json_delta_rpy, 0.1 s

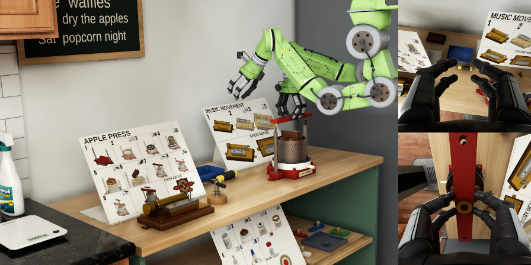R 493 56 241, -2 1 -100, 100 0 -2, 29, tips 18 -23 145, 18 22 145, -18 22 145, -18 -23 145. L 574 284 354, 62 7 -78, 9 -100 -1, 27, tips 18 22 146, 18 -21 146, -18 -21 146, -18 21 147. Base. Camera -787 1800 592, 71 -68 -19, -70 -72 -4

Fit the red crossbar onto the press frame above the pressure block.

{"right": {"position": {"x": 0.8, "y": 1.6, "z": -1.6}, "grip": 0.11}}
